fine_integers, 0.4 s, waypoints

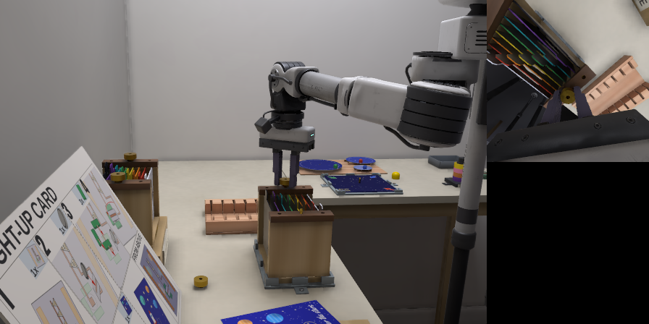R 561 88 163, 0 0 -100, 96 -28 0, 24. Base. Camera 455 1110 454, 19 -95 -24, -98 -19 1
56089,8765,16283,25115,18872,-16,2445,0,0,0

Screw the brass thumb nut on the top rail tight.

56140,8644,16383,30766,5962,87,44,-6,3,0
